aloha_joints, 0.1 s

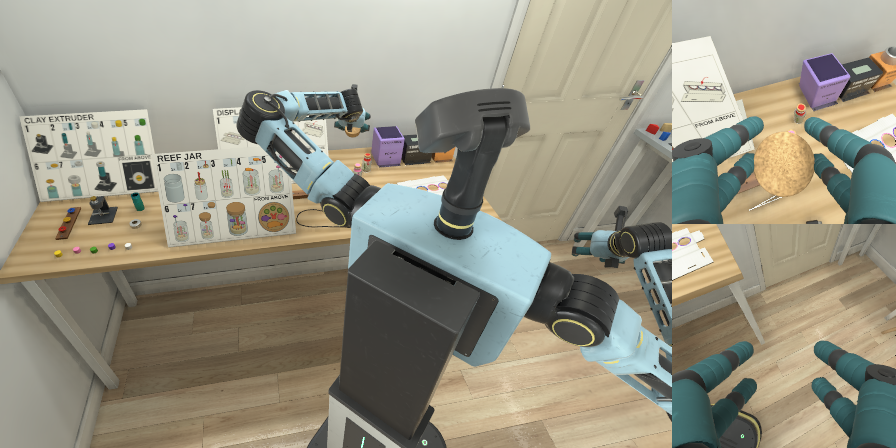R joints 7 63 1 135 61 -77 111, 473 -262 1072, 61 22 -76, 34 -94 0, 50, tips 18 -33 131, 19 33 131, -19 33 131, -19 -33 131. L joints 10 115 -17 112 -114 45 -25, 525 516 1144, 68 34 -65, 45 -89 0, 33, tips 19 25 131, 19 -25 132, -19 -31 132, -19 32 132. Torso joints 753. Base. Camera -482 -115 1771, 61 41 -68, 58 -81 3
[0.179, 2.000, -0.293, 1.962, -1.988, 0.777, -0.443, 0.30, 0.019, 0.025, 0.131, 0.019, -0.025, 0.132, -0.019, -0.031, 0.132, -0.019, 0.032, 0.132, 0.120, 1.098, 0.018, 2.351, 1.059, -1.343, 1.945, 0.44, 0.018, -0.033, 0.131, 0.019, 0.033, 0.131, -0.019, 0.033, 0.131, -0.019, -0.033, 0.131, 0.753, 0.000, 0.000, 0.000]

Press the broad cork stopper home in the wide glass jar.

[0.180, 2.000, -0.295, 1.962, -1.988, 0.776, -0.443, 0.30, 0.019, 0.025, 0.132, 0.019, -0.026, 0.131, -0.019, 0.012, 0.113, -0.019, -0.012, 0.113, 0.120, 1.098, 0.018, 2.353, 1.058, -1.344, 1.946, 0.45, 0.018, -0.033, 0.131, 0.019, 0.033, 0.131, -0.019, 0.034, 0.131, -0.019, -0.033, 0.131, 0.753, 0.000, 0.000, 0.000]
